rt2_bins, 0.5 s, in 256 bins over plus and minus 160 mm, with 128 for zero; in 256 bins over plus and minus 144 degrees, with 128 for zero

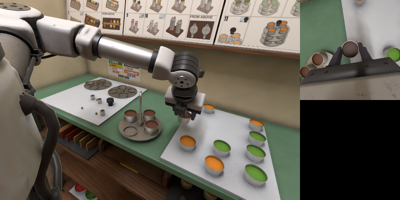R 716 -30 81, 53 1 -85, 2 -100 1, 50. Camera 274 -114 364, 78 40 -48, 48 -88 5

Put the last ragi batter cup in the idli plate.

0 64 185 141 128 128 111 162
